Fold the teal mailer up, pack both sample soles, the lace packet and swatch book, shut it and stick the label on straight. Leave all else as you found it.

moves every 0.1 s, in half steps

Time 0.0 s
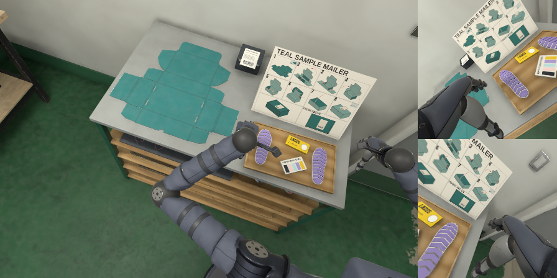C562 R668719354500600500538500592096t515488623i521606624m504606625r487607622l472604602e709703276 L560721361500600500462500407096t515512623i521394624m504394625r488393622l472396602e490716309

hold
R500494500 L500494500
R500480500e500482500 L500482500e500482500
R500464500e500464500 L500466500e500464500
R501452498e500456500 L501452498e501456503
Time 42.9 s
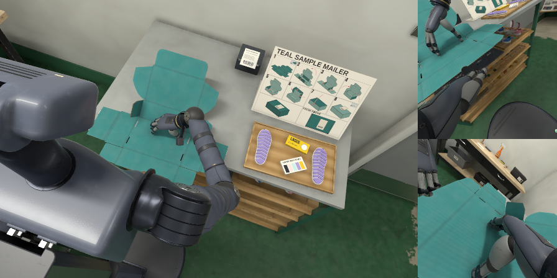C562 R483756384497600502404497528096t515488622i521606624m504606625r487607622l472604602e537706306 L453773318520595475437493423029t555396574i527357597m505347602r482355597l460378585e363700273

Le551484441
L500502504e557482444
Le561480448
Rt501504501 L498502504e564480451
Le567480455
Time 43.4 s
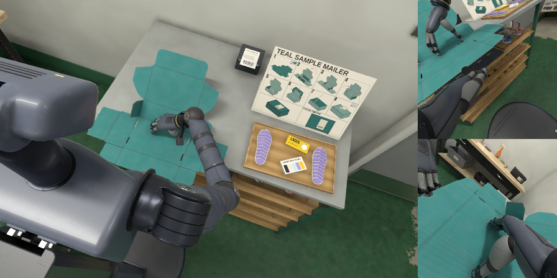C562 R483756384497600502404497528096t515488622i521606624m504607625r487607622l472604602e536706306 L453773318520595475437493423029t555396574i527357597m505347602r482355597l460378585e379695258

Rm498500500 Le566480463
Le544486479
hold
hold
hold
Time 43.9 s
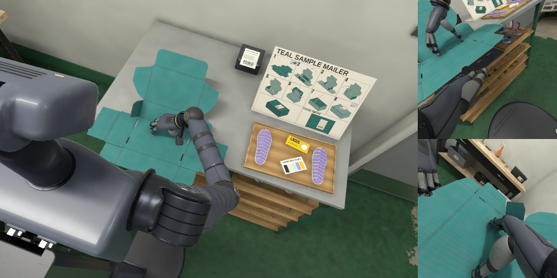C562 R483756384498600502404498528096t515488622i521606624m504607624r487607622l472604602e536706307 L453773319520595475437494423029t555396574i527357597m505347602r482355597l460378585e388692253

Rm498500502
L503498503
L517486512500498500500e505506504
L532472518e505510509
L527462514500498500500e495506507
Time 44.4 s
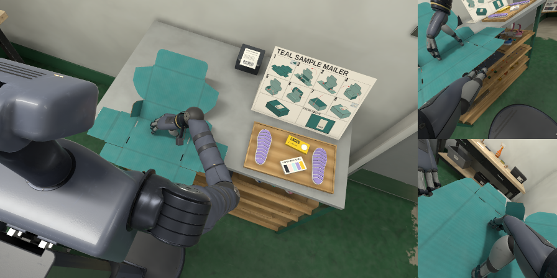C562 R483756384498600502404497528096t515489622i521606624m504607625r487607622l472604602e536706306 L457769320520595476437493422029t555396574i527357597m505347602r482356598l460378585e389693254

L512456507e484500502
L505448504r500499500e476496501
L502444505m500498498e473496502
L501444513501504498500r501499499e470508513
L502448527501506498500r500499498e467524532
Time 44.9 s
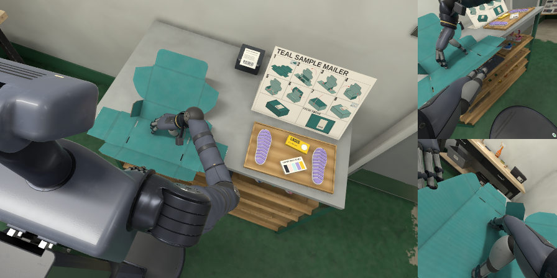C562 R483756384498600502404497528096t515489622i521606624m504607625r487607622l472604602e536706307 L458755321520595475436493423028t555396574i527357597m504350606r483356599l460378585e383693255

L501456539503510499500m501495494e460536553
L497464547507516499500r500499498e452544571
L495472552510520498500m501495493r500498497e447548588
L496478555510522496500m500496495e446544601
Rm499499501 L496484559510524498500m500495493r500498497e452538608
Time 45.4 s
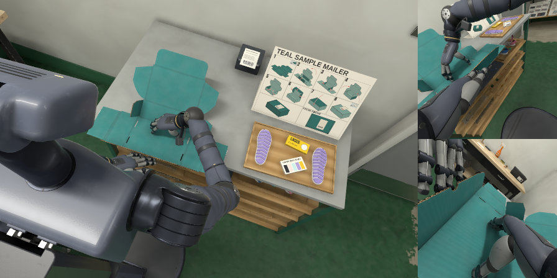C562 R483756384498600502404497528096t515489622i521606624m504607625r487607622l472604602e536706307 L457748331516596477426497433028t555396574i527357597m505349604r483359602l461378586e370704275

L497488562509524499500m500496495l499499499e469532604
L499492563508524501500r499495494
L497496562507524503500m500496496r499494492l499498498
Rm499498502 L497502562507524505500m499501502r498494492l499497497
L497506562504526506500r497494491
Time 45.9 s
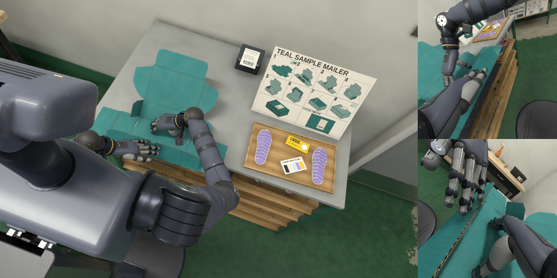C562 R483756384498600502404497528096t515489622i521606624m504607625r487607622l472604602e536706307 L456747347507598481411498454030t555396574i527357597m504344599r485359602l460376585e365711301

L497510564503528508500m500503504r497494491l499498497
L497514564505530509500r496494491
L496518559507528509500m500501501r495495491
L497518549505524509500r494495491l500499499
L498514534501514507500r493496492l500499499
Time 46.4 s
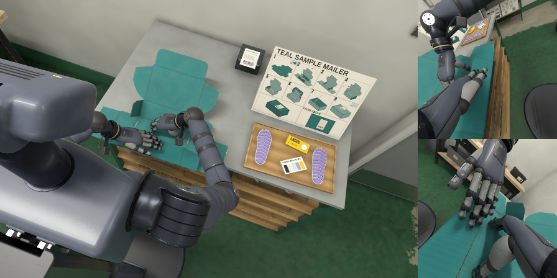C562 R483756384498600502404497528096t515489622i521606624m503607626r487607622l472604602e536706306 L454750360497599486403494478029t555396574i527357597m504347602r488353593l460377585e366712322

Rm500498501 L501508513498500504500r489498493
L503494473493476497500l500499499
L505482437489454491500r490499497e498504393
L506484415487448490500r493501502e503496360
L506494409487450490500r497501504
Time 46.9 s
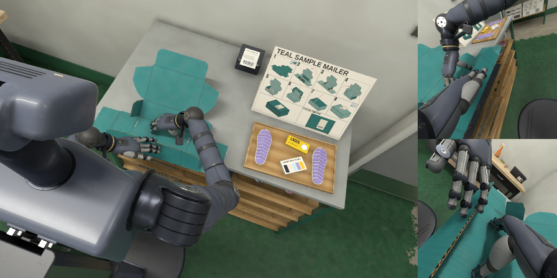C562 R483756384498600502404497528096t515489622i521606624m504607625r487607622l472604602e536706307 L456746346510598481413499451029t555396574i527357597m506347602r476351588l459373580e365712304

L502508408485456494500r498502505
L495520409482462497500m497500500r504502505l500504505
L486540416481472498500m496500500r503502505l500506508
L470556433481480503500r504502505l498507509
L438546471481490503500m494496496r504502503l498508510
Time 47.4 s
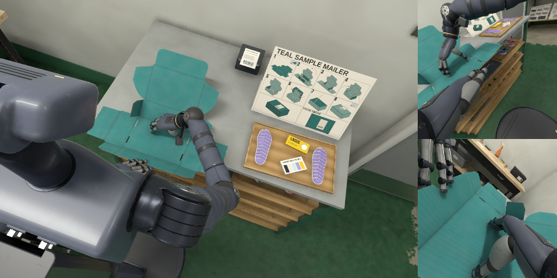C562 R483756384498600502404498528096t516490623i521606624m503608625r487607622l472604602e536706307 L453752323520595475428497431026t555396574i527357597m508354609r481350590l461373579e363700273

Rm500497501 L408532506484498502500m493495495r504504506l498509510
L397516528487500501500r502505507l498509510
Rm501495501 L399506533489502500500m494495494r501506507l499506506
Rm501495502 L405500533490504498500m496496495r499503503l500499499
Rt499503500m502496502 L410498533490504498500m499497497r499501500l500497497e413434572
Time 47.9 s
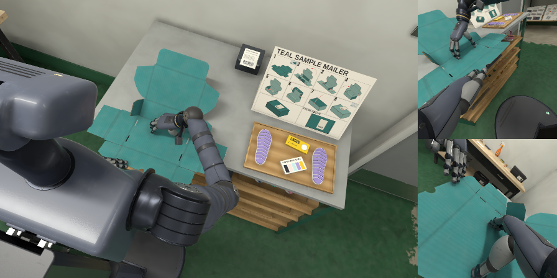C562 R483756384498600502404498529096t517490623i521606624m503608625r487607622l472604602e536706307 L427754330520592466425492434030t555396574i527357597m501345600r484356598l460381588e337687288

Rm502495502 L409494535489506500500m503500500r498499499l500496497e419426577
Rt498502500 L410488533489508500500m503502503r498500500l500498498e426414588
L412480532488508502500m503502502e433400600
Rm502494502 L419478531488506503500m501501501l501500500
L452486521490504504500r499501501l501501501
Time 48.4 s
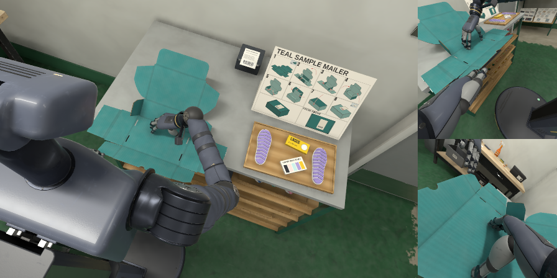C562 R483756384498600502404498529096t517489622i521606624m503607625r487607622l472604602e536706307 L404750337516588456421485440029t555396574i527357597m504346602r482355597l460379588e318662312

Ll500498497
Rm502494502 L500500500
Rt497503500 Lr501499500
hold
Rm502493502 Lm500501501
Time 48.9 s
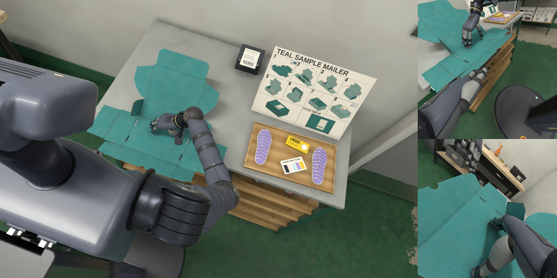C562 R483756384498600502404498529096t517489622i521606624m504608625r487607622l472604602e536706307 L403749337516588455421484441030t555396574i527357597m504346601r482355597l461380589e317660315

Lr500499499
Rm502492503 Lr500499498
Rt497503501
hold
Rm502492502 Lr500499498
Rt496503500
